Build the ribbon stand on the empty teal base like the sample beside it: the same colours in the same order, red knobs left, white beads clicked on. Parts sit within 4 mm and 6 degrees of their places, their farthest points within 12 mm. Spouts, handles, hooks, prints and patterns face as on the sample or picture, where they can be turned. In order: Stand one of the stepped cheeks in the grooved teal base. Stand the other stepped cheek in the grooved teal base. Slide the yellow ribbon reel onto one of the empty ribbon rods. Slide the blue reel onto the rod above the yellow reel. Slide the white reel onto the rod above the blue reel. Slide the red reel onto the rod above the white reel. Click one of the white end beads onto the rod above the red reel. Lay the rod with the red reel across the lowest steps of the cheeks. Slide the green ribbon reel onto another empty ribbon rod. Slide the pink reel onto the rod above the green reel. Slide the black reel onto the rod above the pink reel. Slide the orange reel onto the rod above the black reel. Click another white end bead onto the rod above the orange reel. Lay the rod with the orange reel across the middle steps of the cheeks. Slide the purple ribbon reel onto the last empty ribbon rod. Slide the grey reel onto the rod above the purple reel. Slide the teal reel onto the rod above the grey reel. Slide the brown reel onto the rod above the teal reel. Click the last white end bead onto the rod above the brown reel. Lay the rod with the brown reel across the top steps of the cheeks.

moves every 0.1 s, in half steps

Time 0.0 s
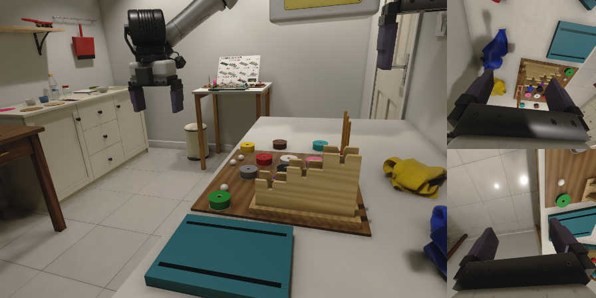C521 R462537411500600500595500468094e445502490 L565513333500600500405500532094e626496378

hold
R500494500 L500494500
R500482500e500482500 L500480500e500482500
R500464500e500464500 L500464500e500464500
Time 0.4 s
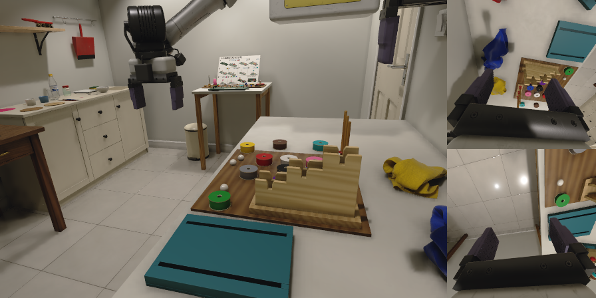C521 R462536411500600500595500468094e445501490 L565511333500600500405500532094e626495378

R498452499e500454500 L498452499e500454500
R500450500e498456499 L500450500e498454499
R500452500e498456499 L500452500e498456499
R500458500e500458500 L500458500e500458500
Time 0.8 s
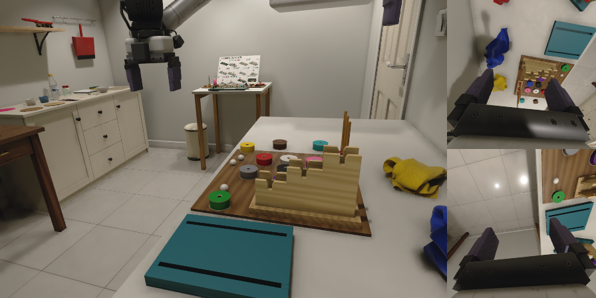C521 R462524411500600500595500468094e445491490 L565499333500600500405500532094e626485378

R500464500e502460501 L500466500e502460501
R500476500e504468502 L500478500e503468504
Re502484501
hold
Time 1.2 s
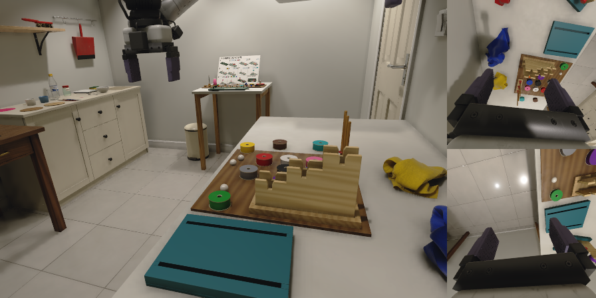C521 R462520411500600500595500468094e445484490 L565496333500600500405500532094e626478379

hold
R500498500 L500496500
hold
R507502504500502500460
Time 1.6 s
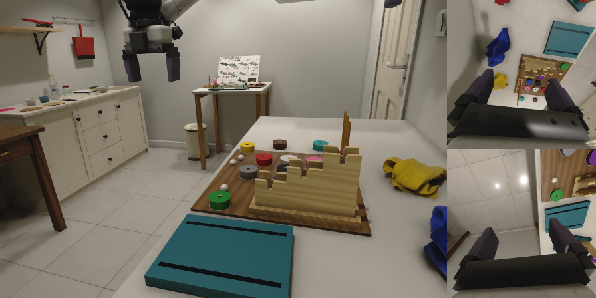C521 R462520411500600500595500468094e445484490 L565495333500600500405500532094e626479378

R520508508503508499460
R540514518503518499460
R564522529503528499460
R580528537505532498460e512518511
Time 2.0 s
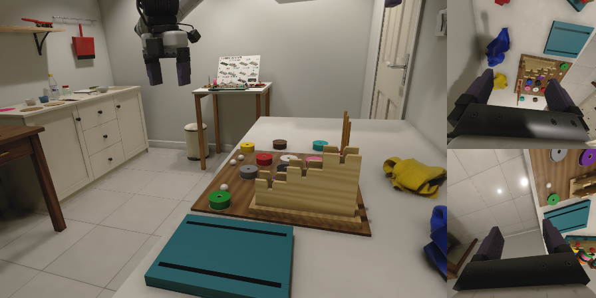C521 R472524416501600502589500454067e447488492 L565495333500600500405500532094e626479378

R586532538506534497460e513518509
R584530539505536496463
R587532541505538496500
R590532540505538496500e527530509
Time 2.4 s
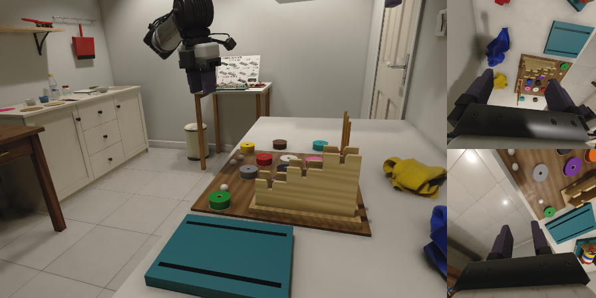C521 R491531424504600505573500432031e453495495 L565495333500600500405500532094e626479378

R588530539505536496500e525526508
R584530537505536496500e537536512
R586532538505536494500
R577528533503532495500
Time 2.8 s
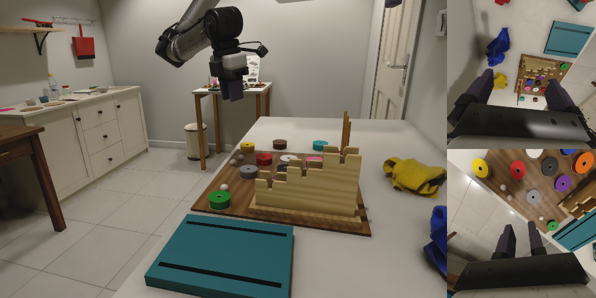C521 R507536431509599506555500417026e460502497 L565495333500600500405500532094e626479378

R554520526502524496500
R531510514501514498500
R513504505
hold
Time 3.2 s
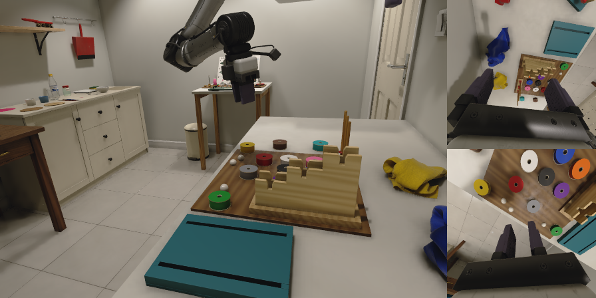C521 R516539435511599506545500411026e466507500 L565495333500600500405500532094e626479378

hold
hold
B505500500
B514500500
B525500500
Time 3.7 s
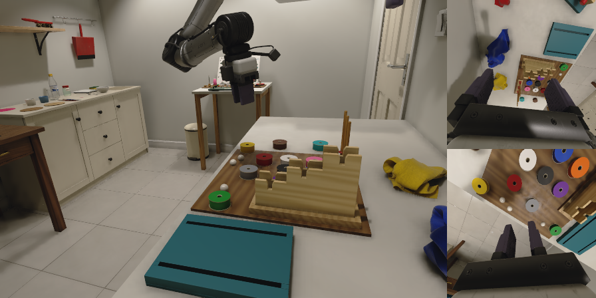C521 R514539432511599506545500411026e465507497 L564496330500600500405500532094e626479376

B536500500
B545500500
B553500501
B560500501
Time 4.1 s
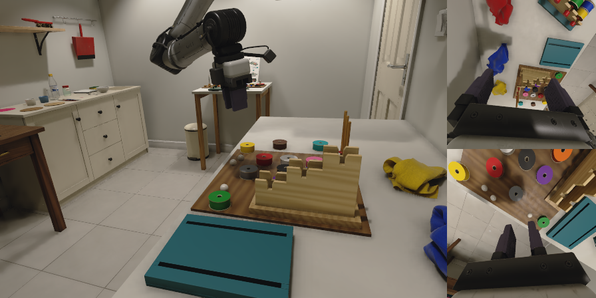C521 R508539412511599506545500411026e459507480 L558495311500600500405500532094e620479359

B564500500
B567500500
B568500500
B567500501
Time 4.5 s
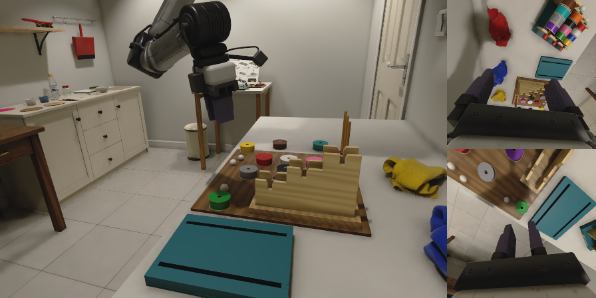C521 R500539388511599506545500411026e450507453 L550495286500600500405500532094e611479332

B564500501
B560500500
B554500500
B546500500
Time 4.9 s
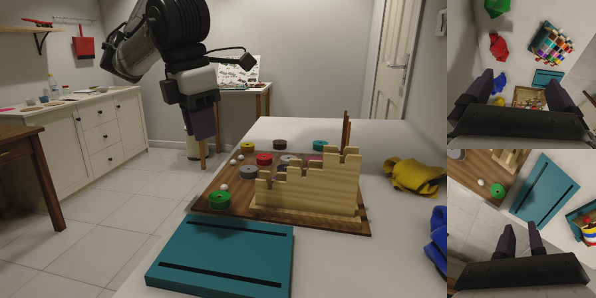C521 R491539360511599506545500411026e442507428 L541495259500600500405500532094e603479307

B537499500
B527499500
B516500500
B506501500
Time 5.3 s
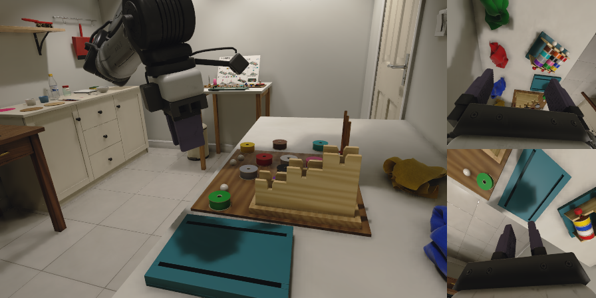C521 R487539350511599506545500411026e438507416 L537495249500600500405500532094e599479295

hold
hold
hold
hold
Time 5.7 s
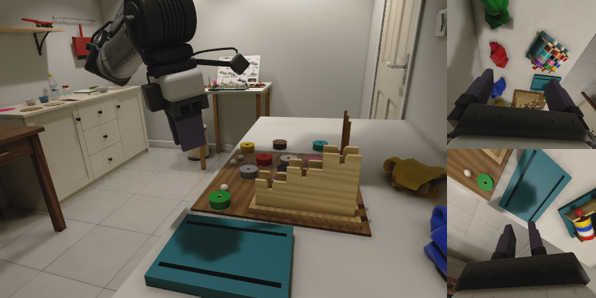C521 R488539351511599506545500411026e438507416 L538495250500600500405500532094e599479295

hold
hold
R502500501
R513504505501506498500
R528510512503512495500
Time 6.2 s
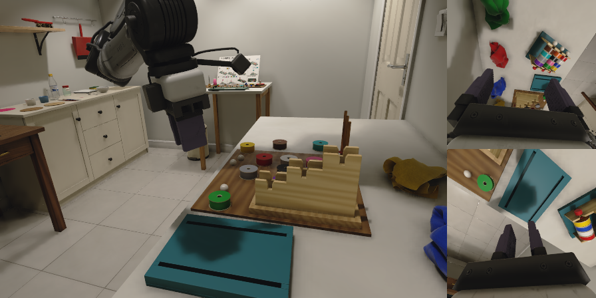C521 R489540352512599506544500410026e439507416 L538495249500600500405500532094e599479295

R550518521503520490500
R565522527505526487500
R573526529506530485500
R573526529504532484500
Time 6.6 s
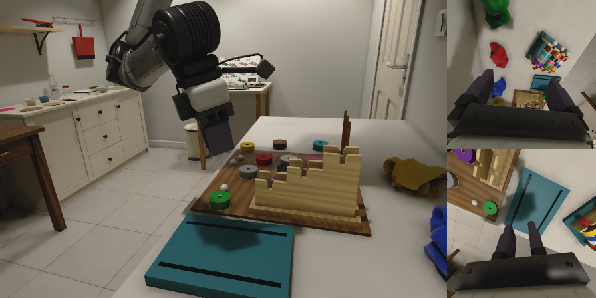C521 R501544357522597506527500404026e448513422 L538495249500600500405500532094e599479295

R573526529503532486500
R573524529501530485500
R575524530501530485500
R573526529499532484500
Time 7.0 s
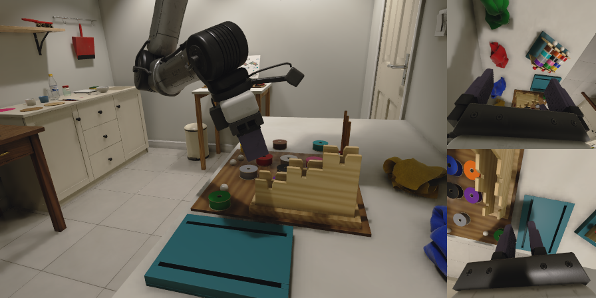C521 R517550363533594502504500400026e460517432 L538495249500600500405500532094e599478295

R573526529499532484500
R571524528499530484500e555500555
R572524526497530485500e555496555
R568524526496530487500
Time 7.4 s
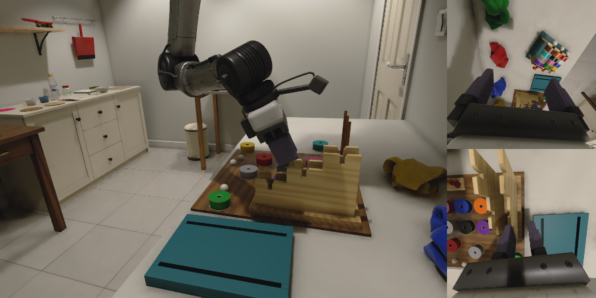C521 R533555369543590491481500402026e473517444 L538495249500600500405500532094e599478295

R554518521497522489500
R536512514497514492500
R516506504498508495500
hold
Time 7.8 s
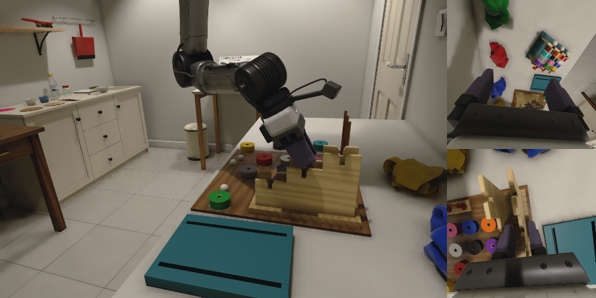C521 R541558372548587484468500405026e481516451 L538495249500600500405500532094e599478295

hold
hold
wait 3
R502510501499500502500
R504520502
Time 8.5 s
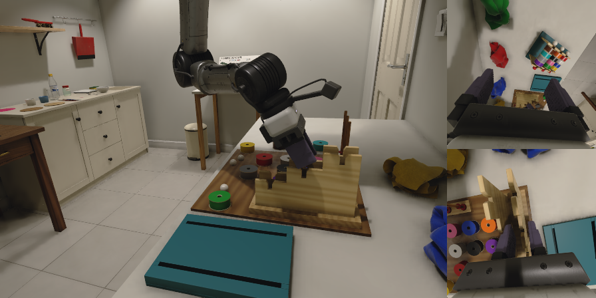C521 R541559372547587484468500405026e481516451 L538495249500600500405500532094e599478295

R504534502
R499542502
R498536499
R500524500
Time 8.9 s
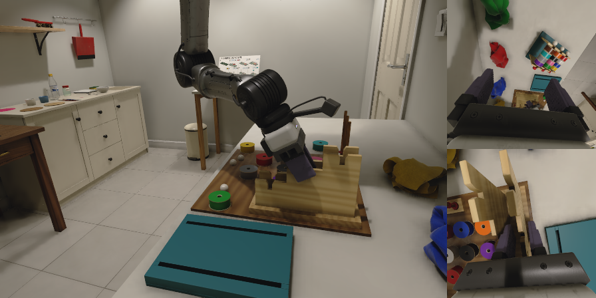C521 R542566372547587484468500405026e481516451 L538495249500600500405500532094e599478295

R500512500
R500504500
hold
R500500500500500500474
hold
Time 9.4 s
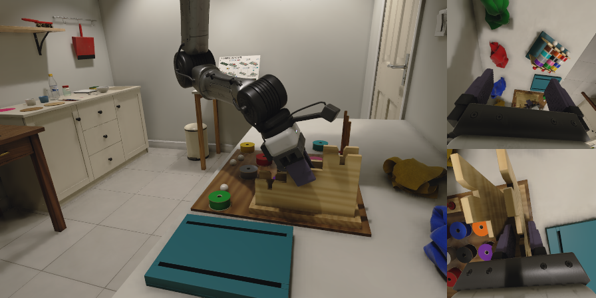C521 R542568372547587484468499405026e482516451 L538495249500600500405500532094e599478295

hold
hold
hold
hold
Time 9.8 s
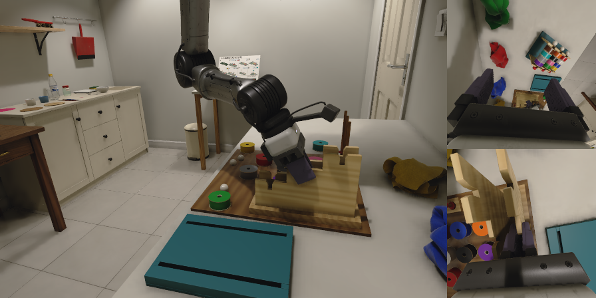C521 R542568372547587484468499405008e482516451 L538495249500600500405500532094e599478295

hold
hold
R500484500
R501470498e496500500
R494458495e491500495
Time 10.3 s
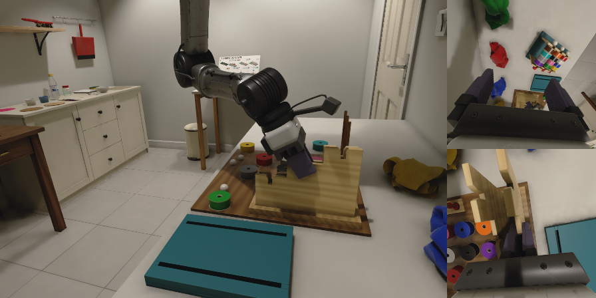C521 R542564372547587484468500405008e481516451 L538495249500600500405500532094e599479295

R484454487e487502491
R463466467
R442484447500498500500
R428498435
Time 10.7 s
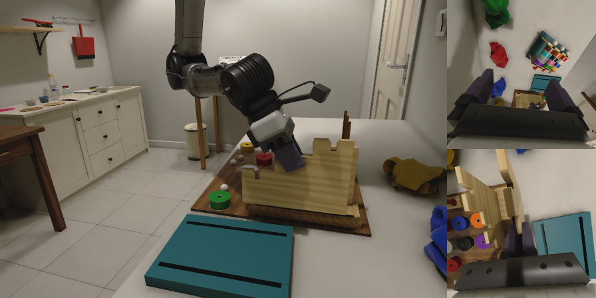C521 R532558364547587484469499405008e476517446 L538495249500600500405500532094e599479295

R423504435500498500500
R425508436
R424508434500498500500e451500443
R424508434500498500500
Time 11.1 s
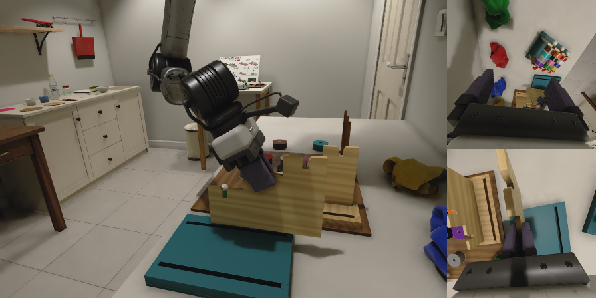C521 R516560350548587485471500404008e466518435 L538495249500600500405500532094e599478295

R422506433500498500500
R428506438500498500500
R433506443499498502500
R447504455499498502500
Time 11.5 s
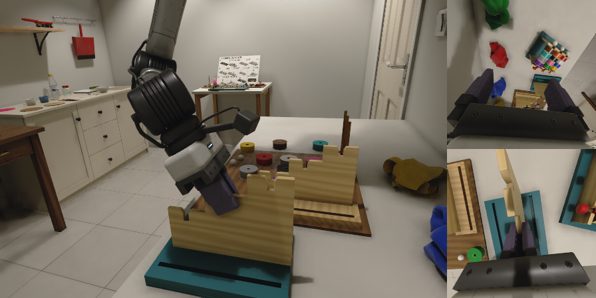C521 R501561337547587486472500404008e459518424 L538495249500600500405500532094e599478295

R467502472
R484502487
hold
hold
hold
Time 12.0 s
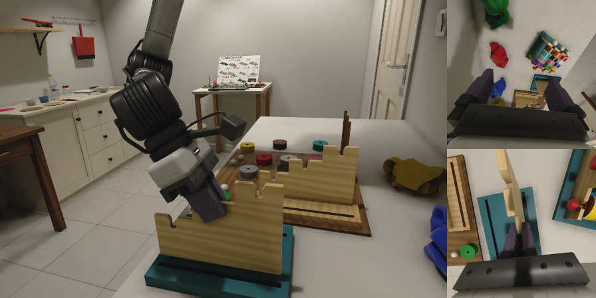C521 R498561334547587486472499404008e457517420 L538495249500600500405500532094e599478295

hold
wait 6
R499502488503500504500
R499502479504500509500
R500504482503500508500
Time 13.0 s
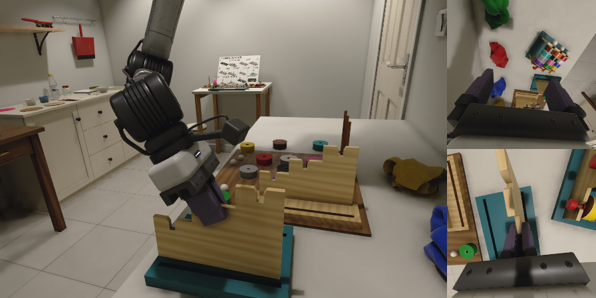C521 R498562333546588487473500404008e457518417 L538495250500600500405500532094e599478295

R499508493
R499508502
R500506500
R504506497
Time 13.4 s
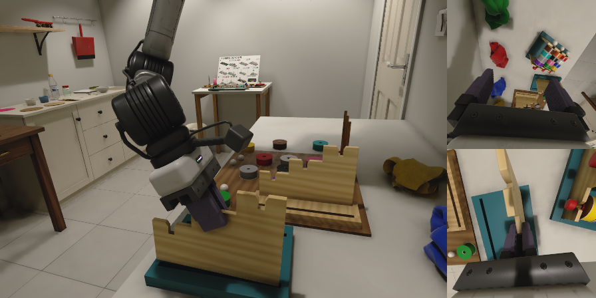C521 R498563331543589488472500404008e458518416 L538495249500600500405500532094e599478295

R508504497
R510506498
R510508498
R507510499498500495500
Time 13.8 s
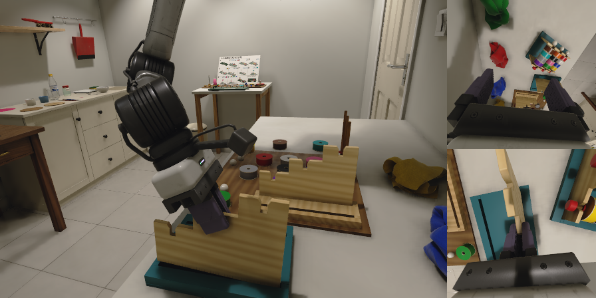C521 R498564331542590488472500404008e459518416 L538495249500600500405500532094e599478295

R504510500497500492500
R504510500497500489500
R502508501
R502508501497500492500
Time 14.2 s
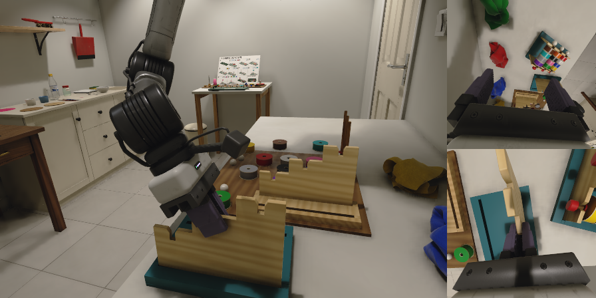C521 R498565331546588487473500404008e459518417 L537495250500600500405500532094e599478295

R502508501
hold
hold
R503512499
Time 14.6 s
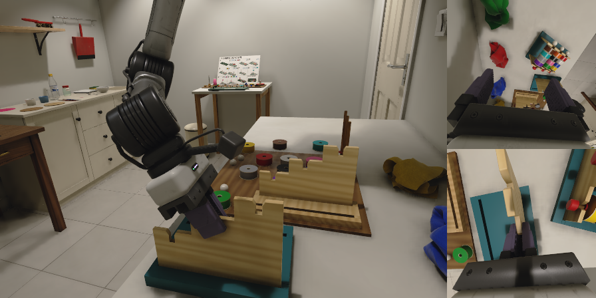C521 R497566331548587487473500404008e458518417 L538495249500600500405500532094e599478295

R503520499
R503524499
R504524500
hold
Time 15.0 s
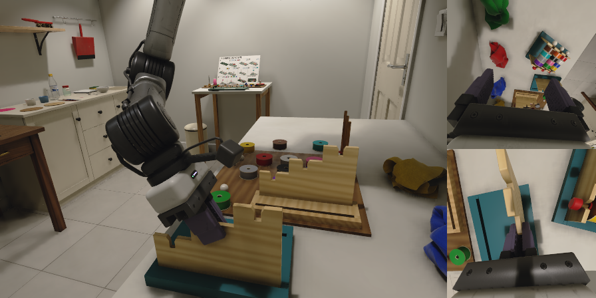C521 R497569331548587487473501404008e459518417 L538495249500600500405500532094e599478295

R504514500
R504508500
R503504499500500500516
R502502501
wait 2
